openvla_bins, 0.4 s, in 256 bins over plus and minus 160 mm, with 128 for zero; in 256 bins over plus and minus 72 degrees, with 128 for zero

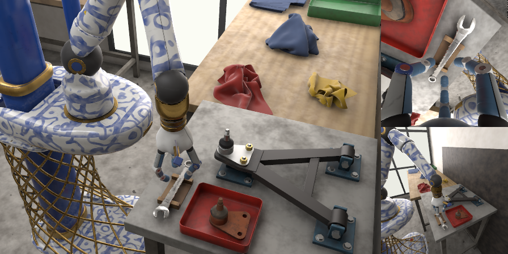R -36 111 1014, 2 79 62, -92 -22 32, 44, tips 0 -30 147, 26 15 147, -25 15 147. Base. Camera 801, 0 -78 -62

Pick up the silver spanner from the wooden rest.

127 130 129 128 128 128 78 128 128 128 128 128 128 128 128 128 128 128 128
